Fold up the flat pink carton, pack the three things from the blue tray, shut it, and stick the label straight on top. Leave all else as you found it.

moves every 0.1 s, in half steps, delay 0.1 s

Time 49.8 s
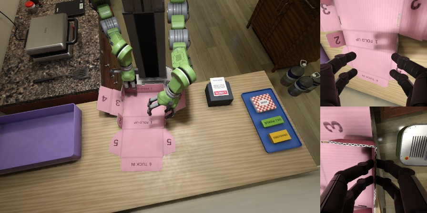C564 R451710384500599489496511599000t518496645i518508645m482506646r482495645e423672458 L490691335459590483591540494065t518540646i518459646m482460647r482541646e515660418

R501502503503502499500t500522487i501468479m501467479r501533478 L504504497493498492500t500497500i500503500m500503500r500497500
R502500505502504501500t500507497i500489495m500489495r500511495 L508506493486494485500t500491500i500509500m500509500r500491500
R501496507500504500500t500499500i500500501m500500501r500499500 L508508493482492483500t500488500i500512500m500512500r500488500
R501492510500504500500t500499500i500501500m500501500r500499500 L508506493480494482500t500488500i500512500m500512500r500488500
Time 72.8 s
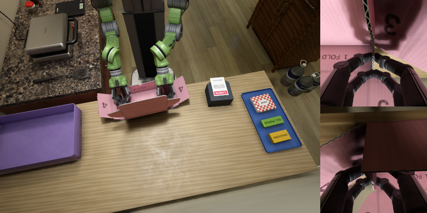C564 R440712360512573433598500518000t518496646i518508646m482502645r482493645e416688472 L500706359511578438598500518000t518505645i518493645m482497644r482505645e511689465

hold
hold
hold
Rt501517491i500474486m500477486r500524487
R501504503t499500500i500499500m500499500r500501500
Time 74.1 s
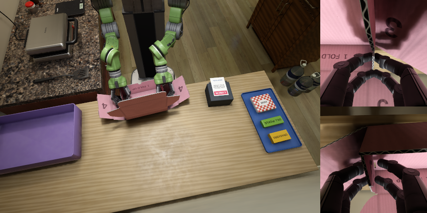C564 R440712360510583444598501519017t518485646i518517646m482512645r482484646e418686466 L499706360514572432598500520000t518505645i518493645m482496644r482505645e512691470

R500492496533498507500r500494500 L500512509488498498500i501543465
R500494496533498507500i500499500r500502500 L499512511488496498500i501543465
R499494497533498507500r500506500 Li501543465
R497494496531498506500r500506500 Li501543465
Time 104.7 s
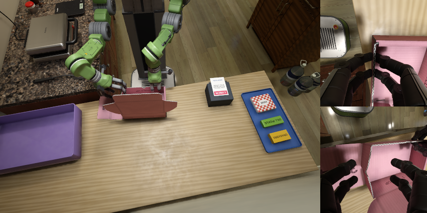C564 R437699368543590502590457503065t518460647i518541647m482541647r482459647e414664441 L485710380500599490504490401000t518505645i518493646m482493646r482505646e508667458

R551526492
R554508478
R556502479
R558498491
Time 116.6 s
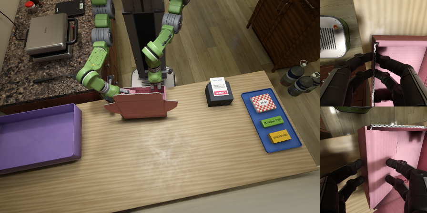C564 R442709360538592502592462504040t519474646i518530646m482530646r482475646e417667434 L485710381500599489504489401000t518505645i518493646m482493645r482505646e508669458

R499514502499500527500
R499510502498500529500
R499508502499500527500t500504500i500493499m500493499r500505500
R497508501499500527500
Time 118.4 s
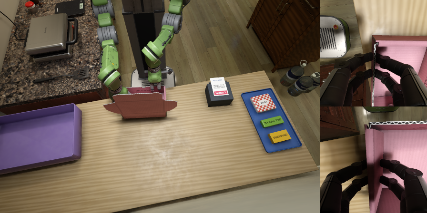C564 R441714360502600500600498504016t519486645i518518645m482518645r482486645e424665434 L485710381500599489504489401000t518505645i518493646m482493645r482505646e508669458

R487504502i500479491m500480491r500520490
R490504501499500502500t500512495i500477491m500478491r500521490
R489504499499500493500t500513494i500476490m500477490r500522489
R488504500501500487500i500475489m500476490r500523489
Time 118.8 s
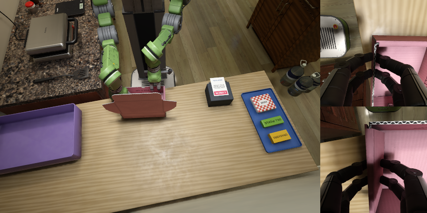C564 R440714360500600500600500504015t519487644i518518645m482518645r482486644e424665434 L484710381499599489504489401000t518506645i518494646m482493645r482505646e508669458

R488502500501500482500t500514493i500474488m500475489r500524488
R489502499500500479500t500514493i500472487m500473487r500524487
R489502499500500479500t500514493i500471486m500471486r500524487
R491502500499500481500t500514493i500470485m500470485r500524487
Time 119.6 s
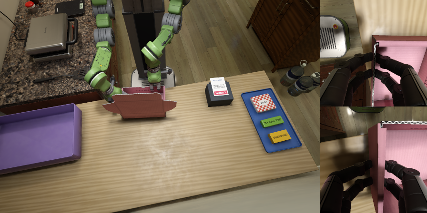C564 R439714360522597501597478504004t519492642i518512643m482512643r482492642e419668435 L484710381500599489504489401000t518505645i518494646m482493645r482505646e508669458

Ri500472484m500473485r500525486
Rt500514493i500471483m500472484r500526485
R500498500499500502500t500510495i500479489m500479489r500519490
R500498500499500506500t500503499i500493498m500493498r500506498
R502498501499500513500t500499500i500501500m500501500r500499500
R503498502499500518500t500498500i500501500m500501500r500499500
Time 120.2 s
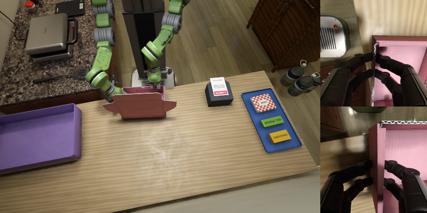C564 R439714360519598500598481504005t519492642i518513644m482513644r482492642e419668435 L484710381500599489504489401000t518505645i518494646m482493645r482505646e508669458

R504500500499500518500t500498500i500501500m500501500r500498500
R504500500500500516500t500498500i500502500m500501500r500498500
R503494502500498516500t500492501i500507500m500507500r500491501
R503468502500498512500t500484503i500515502m500515502r500483503
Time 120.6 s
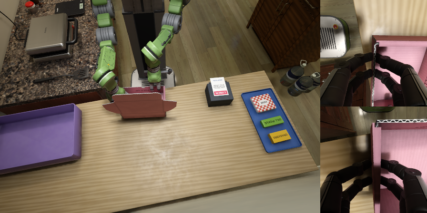C564 R439714360506600500600494504010t519489642i518515644m482515644r482489642e422666434 L484710381500599489504489401000t518505645i518494646m482493645r482505646e508669458

R502442501499500506500t500484503i500513502r500484503
R499432502499500506500t500489503r500488503
R492436502500500509500t500494502m500504501r500494502 Lt501471479
R474456501500500516500r500497501
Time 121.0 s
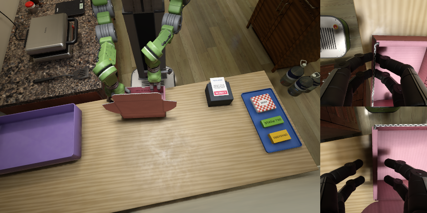C564 R439703360500600500600500504040t519473646i518529646m482529646r482473646e424661433 L485710381500599489504489401000t518505645i518494646m482493645r482505646e508669458

R463478500499500522500r500498500
R472502500500500516500
R487516502501500507500i500501501r500499500
R496520500
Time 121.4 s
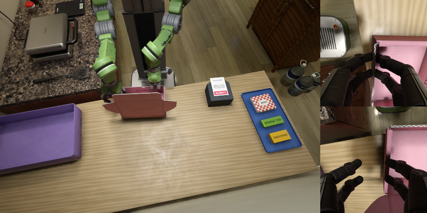C564 R432701359488599500599512504043t519471647i518529646m482530646r482470646e424657433 L485710381500599489504489401000t518505645i518494646m482493645r482505646e508669458

R500518500
R501518503
R500524504i500503501m500503501
R500530504i500504501
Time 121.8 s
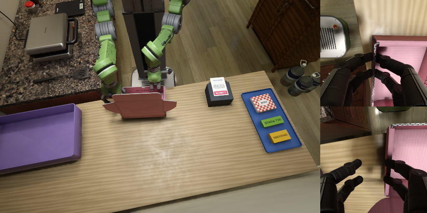C564 R432702359489599499599511504040t519471647i518527645m482527645r482470646e424658433 L485710381500599489504489401000t518506645i518494646m482493645r482505646e508669458

R498536503i500506502m500505502
Rm500507503
Ri500509504m500509504
Ri500510504m500510504 L500504500501500498500
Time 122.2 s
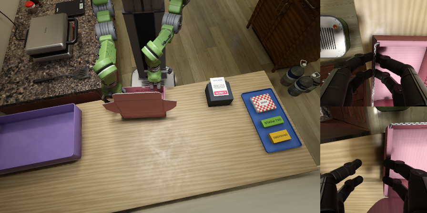C564 R433702359490600498599510504038t519471647i518525644m482525644r482470646e424659433 L485710381499599489504489401000t518506645i518494646m482493645r482505646e508669458

Ri500511505m500511504
Ri500512505m500512504
R496528503503502506500i500513505m500513504
R497506505i500514505m500513504
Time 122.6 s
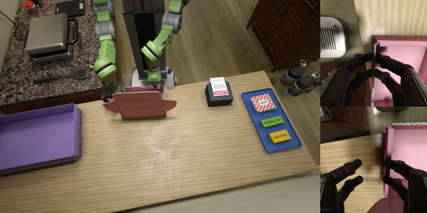C564 R432702359490600499599510504040t519471647i518527645m482527645r482470646e424659433 L485710381500599489504489401000t518506645i518494646m482493645r482505646e508669458

R499488506m500513504
R506492506500502504500i500512503m500511503 L502504501
R510500506
R509514505i500506500m500505500
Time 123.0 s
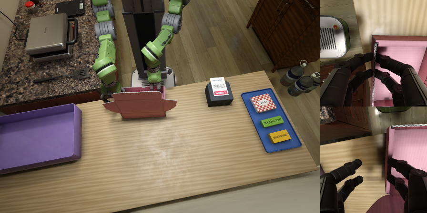C564 R432700359488599499599512503047t519471647i518534649m482535649r482470646e424657433 L485710381500599489504489401000t518506645i518494646m482493645r482505646e508669458

R505522503502500501500i500506500m500497498
R501526503i500506500m500492497
R498530503m500492498
R498536503
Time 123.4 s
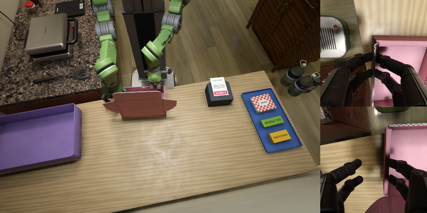C564 R433701359489599500599511503043t519471647i518530645m482533647r482470646e425658432 L485710381500599489504489401000t518506645i518494646m482493645r482505646e508669458

R497538505
R495536504m500498500
Ri500510505
Ri500511506m500499500
Ri500512506
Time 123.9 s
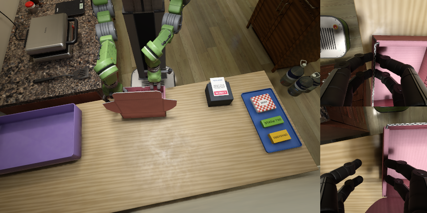C564 R434702359491600499600509503041t519471647i518528643m482530646r482470646e425659432 L485710381500599489504489401000t518506645i518494646m482493645r482505646e508669458

R491532504i500513507 Lt500478487i500533477m500531480r500466477
R491528504 Lt500493497i500511495m500510496r500489495
R493524505i500514507 L500502500t500501500i500500501m500499500r500501500
R494520503i500514506e501504510 Lt500501500i500499500e500502500
R495518504 L501502498t500501500i500499500m500499500r500501500
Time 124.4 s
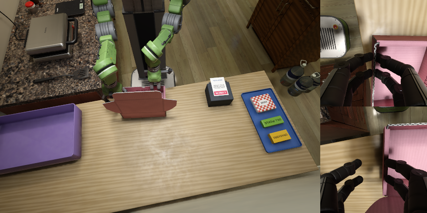C564 R434701359490600500599510503042t519471647i518529646m482530647r482470646e425657432 L485710381500599489504489401000t518508646i518492647m482492646r482508647e508669458

Lt500501499i500498499m500498499r500501499
Ri500513504 Lt500506500i500493500m500494500r500507500
Ri500513503 L500500500t500515500i500486500m500486500r500515499
L500490500t500519501i500482500m500483501r500520500
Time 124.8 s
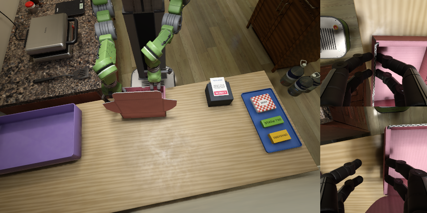C564 R433701359490599500599510503043t519471647i518530648m482530647r482470646e425657432 L485710381500599489503489401008t518512646i518488646m482488646r482511646e508669458

R497522505 L500458500t500519501i500481500m500481501r500520500
L504430500t500518500i500481500m500481500r500519500
Ri500513502 L529426498500498500500t500518500i500481500m500481500r500518500e501468489
R497514505 L558440498501494498500t500518500i500481500m500481500r500518500e511482492
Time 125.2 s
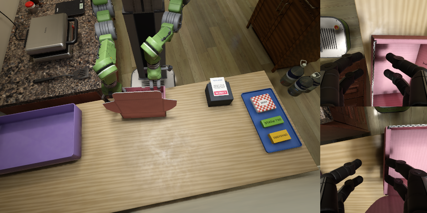C564 R433701359490599500599510503044t519471647i518530648m482530647r482470646e425657433 L485702381500599489503489401048t518533647i518469646m482470647r482532646e508665457

R490482506e503508504 L589468497503492499500t500513500i500485500m500485500r500515500e520496497
R474452510496500503500i500511501 L609490497503492499500
R435446518490500497500i500497498 L617500499501490498500
R397460532489498491500i500490497 L620498503499490497500m500498500
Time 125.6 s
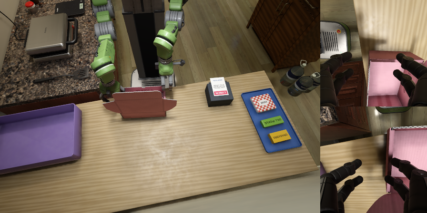C564 R430697360489599499599511503055t519471647i518541650m482530647r482470646e424657433 L503694380501600490508490401084t518550647i518450647m482451647r482550647e512663457

R378476537490498490500i500490498 L617500504501490498500e526502494
R377482534490500490500i500493499 L616500501501490498500e527502485
R378484530489500491500 L619502496501490498500e529500482
R389486527491500492500 L620502494500490496500e532498479
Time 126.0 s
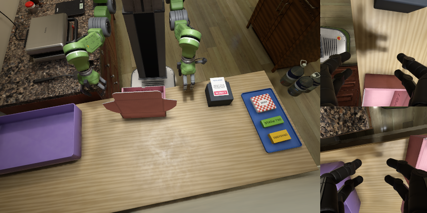C564 R407690366497600491600504503045t519471647i518532647m482530647r482470646e414658443 L528694380501600490516490402086t518551646i518449646m482449647r482551646e518663456

R435492518 L619502496500488496500
R480496507498500499500 L620502499501488498500
L620500499501490498500
R503500502 L620500499499490497500
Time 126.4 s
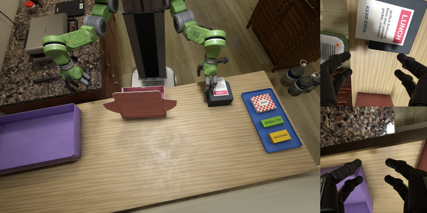C564 R391688369501599486600500503044t519471647i518530647m482530647r482470646e409658446 L554694379503600492524491403086t518551646i518449646m482449647r482551646e526661451

L620500499499490497500
L619500500499490497500
L617500499499490497500
L618500498499490497500
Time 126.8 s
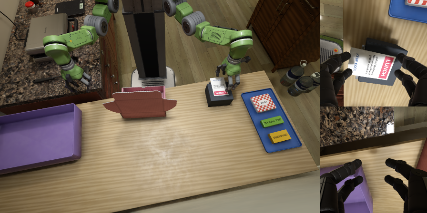C564 R392688369501599486600500503044t519471647i518530647m482530647r482470646e409658446 L579694379503600492531492405086t518551646i518449646m482449647r482551646e537659444

L619500496500490496500
L621500497500490496500
L618500498499490497500
L618498498499490497500
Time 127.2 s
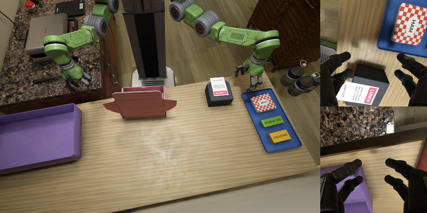C564 R392688369501599486600500503044t519471647i518530647m482530647r482470646e409658446 L605695379505600494537492408086t518551646i518449646m482449647r482551646e552654437

L618498498499490497500
L605496497497490496500
L561496498
L519496499
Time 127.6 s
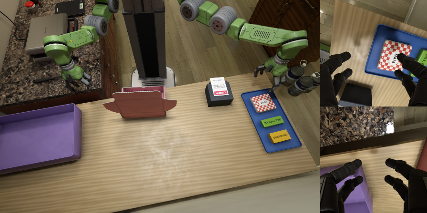C564 R392688369500599486600500503044t519471647i518530647m482530647r482470646e409658446 L630695378505600495544493410086t518551646i518449646m482449647r482551646e569644432

hold
hold
hold
hold
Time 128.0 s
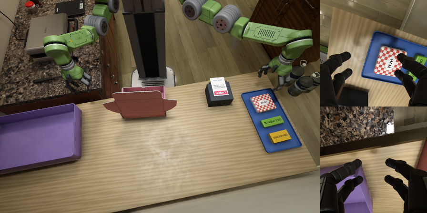C564 R392688369500599486600500503044t519471647i518530647m482530647r482470646e409658446 L633695378506600494544492411086t518551646i518449646m482449647r482551646e570643431

L500500500
L498498499
hold
hold
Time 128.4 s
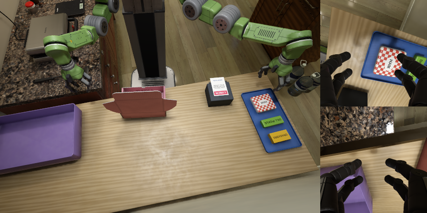C564 R392688369500599486600500503044t519471647i518530647m482530647r482470646e409658446 L633695378507600494544491411086t518551646i518449646m482449647r482551646e570643431

L496498503
hold
B501503497
B505512491
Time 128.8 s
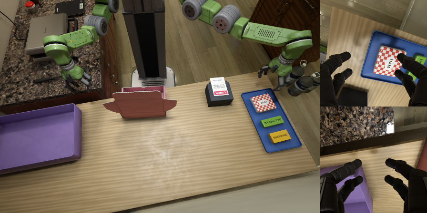C564 R392688369500599486600500503044t519471647i518530647m482530647r482470646e409658446 L633695378507600494544491411086t518551646i518449646m482449647r482551646e570643431

B510524481
B516535472
B520543465
B523549461
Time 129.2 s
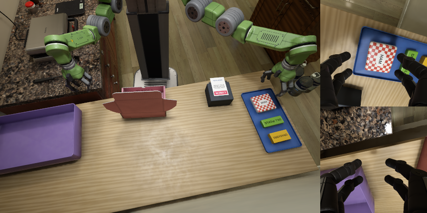C564 R393688370500599486600499498043t519471647i518530647m482530647r482470646e415658445 L634694366507600493540491409086t518551646i518449646m482449647r482551646e576643422

B524553458
B524553457
B523549459
B521544463
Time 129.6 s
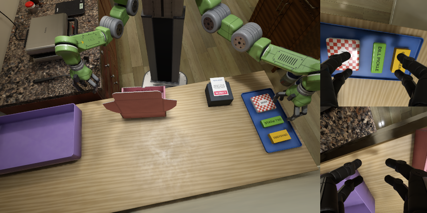C564 R402688369498599486599500486043t519471647i518530647m482530647r482470646e432658442 L641695335505600493528492404086t518551646i518449646m482449647r482551646e588643399

B517537470
B512527478
B507516487
hold
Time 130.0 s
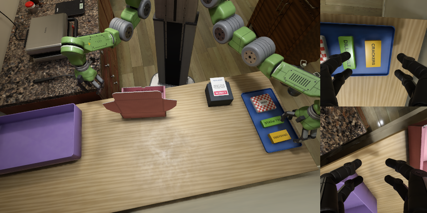C564 R407688368496599487597500477043t519471647i518530647m482530647r482470646e443658438 L641696312504600493519492402086t518551646i518449646m482449647r482551646e594644381

hold
hold
hold
hold
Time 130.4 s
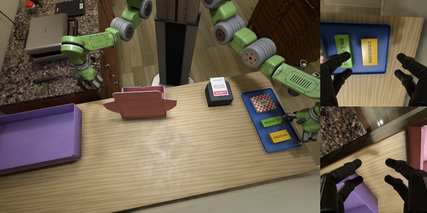C564 R406688369497599486597500476043t519471647i518530647m482530647r482470646e444658438 L640694311505600492518491402086t518551646i518449646m482449647r482551646e595644380

hold
hold
hold
hold
